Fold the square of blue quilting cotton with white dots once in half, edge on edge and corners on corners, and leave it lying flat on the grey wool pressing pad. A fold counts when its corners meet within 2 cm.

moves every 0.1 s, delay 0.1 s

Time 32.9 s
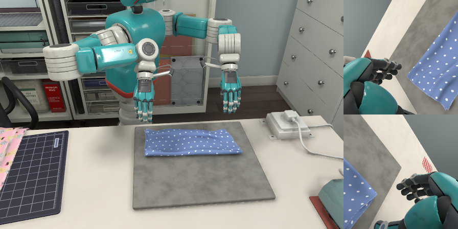C536 R483605403500600495501495400044t510504582i514558583m503558582r492558580l482557572e432569408 L536605415500600499499501600064t510508581i514431582m503430582r492430580l482432568e538577487

hold
hold
hold
hold
hold
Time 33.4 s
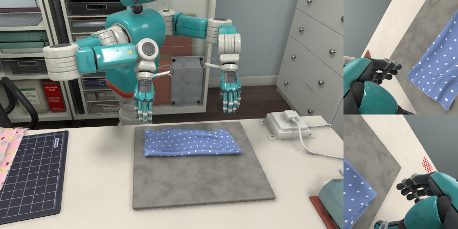C536 R483605403500600495501495400044t510504582i514558583m503558582r492558580l482557572e432569408 L536605416500600499499501600064t510508581i514431582m503430582r492430580l482432568e538577487

hold
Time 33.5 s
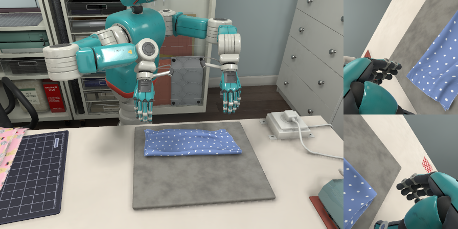C536 R483605403500600495501495400044t510504582i514558583m503558582r492558580l482557572e432569408 L536605416500600499499501600064t510508581i514431582m503430582r492430580l482432568e538577487

hold
hold
hold
hold
hold
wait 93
done
